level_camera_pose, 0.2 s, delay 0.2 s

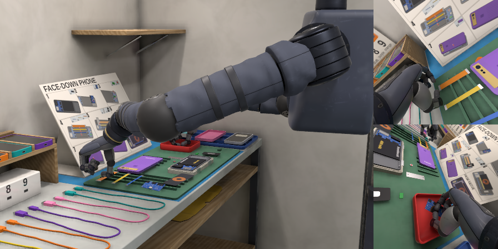R -24 432 1684, -4 100 -3, -86 -5 -52, 0, tips 18 35 106, 19 54 108, 6 45 63, -10 42 56, -22 42 51. L -247 417 1292, -6 100 3, 91 7 -40, 11, tips 17 -28 106, 17 -65 108, 6 -44 74, -10 -40 66, -21 -39 59. Base. Camera 1291, 0 20 98, 100 0 0
R494608671496600497414495448000t500500500i500500500m500500500r500500500l500500500 L438604573494600503591507460011t500500500i500500500m500500500r500500500l500500500 B500500500

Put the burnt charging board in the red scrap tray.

R494609671496600497414495449000t500500501i500499500m500500501r500499501 Lt500500501r500500499l501500499
